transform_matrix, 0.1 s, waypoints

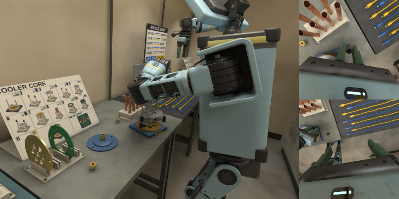R 339 -369 405, 0 0 -100, 0 -100 0, 110. L 407 -145 167, 24 -25 -94, -73 -68 0, 20. Base. Camera -26 836 493, 41 -85 -32, -89 -46 9
right matrix: 1.000 -0.002 0.001 0.339 -0.002 -1.000 -0.001 -0.369 0.001 0.001 -1.000 0.405; gripper: 0.110
left matrix: 0.642 -0.729 0.235 0.407 -0.686 -0.684 -0.248 -0.145 0.342 -0.002 -0.940 0.167; gripper: 0.020
base: 0.000 0.000 0.000

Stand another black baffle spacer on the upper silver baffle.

right matrix: 1.000 -0.002 0.004 0.339 -0.002 -1.000 0.001 -0.368 0.004 -0.001 -1.000 0.405
left matrix: 0.601 -0.770 0.213 0.395 -0.726 -0.638 -0.257 -0.122 0.334 0.000 -0.943 0.215; gripper: 0.011
